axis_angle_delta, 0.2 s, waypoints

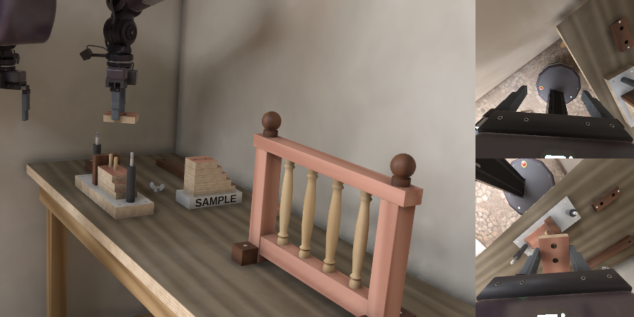R 303 -192 221, 0 0 -100, 94 34 0, 55. L 272 144 179, 0 -1 -100, 24 -97 1, 110. Base. Camera -1164 -1055 540, 91 33 -24, 35 -93 7

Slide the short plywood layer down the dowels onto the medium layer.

right position: -0.1 -0.5 -0.5; rotation: 0.00 0.01 -1.00 10.5; gripper: 4.5
left position: 0.0 0.0 0.0
